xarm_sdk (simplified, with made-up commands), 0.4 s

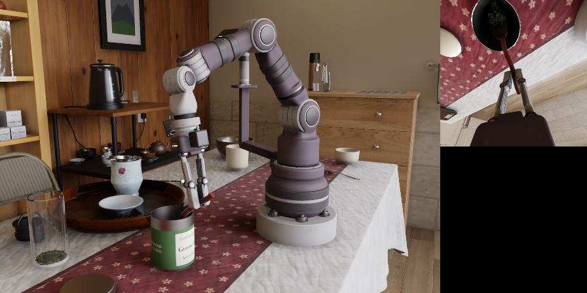R 246 132 141, -12 15 -98, -91 -42 4, 8. Camera 380 727 339, -27 -94 -19, -96 28 0
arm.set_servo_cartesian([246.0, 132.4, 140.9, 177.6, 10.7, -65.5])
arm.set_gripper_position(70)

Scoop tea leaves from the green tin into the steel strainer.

arm.set_servo_cartesian([222.3, 145.7, 140.8, 178.8, -5.6, -56.4])
arm.set_gripper_position(4)
